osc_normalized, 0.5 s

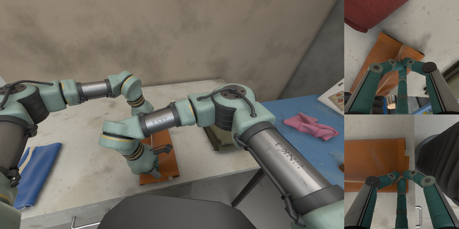R 352 100 843, 12 -27 -96, -95 24 -18, 3, tips 0 -14 148, 13 4 148, -1 1 138. L 560 157 849, 8 -23 -97, 98 -15 11, 2, tips 0 12 148, 2 -3 141, -12 -4 148. Base. Head 6 42. Camera 110 11 1345, 74 8 -67, 10 -99 0

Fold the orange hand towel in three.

[-0.034, 0.081, -0.100, -0.054, -0.038, -0.021, 0.97, 0.000, 0.000, 0.000, 0.000, 0.000, 0.000, 0.000, 0.000, 0.000, -0.037, 0.101, -0.114, -0.073, -0.025, 0.000, 0.99, 0.000, 0.000, 0.000, 0.000, 0.000, 0.000, 0.000, 0.000, 0.000, 0.000, 0.000, 0.000, 0.000, 0.000]
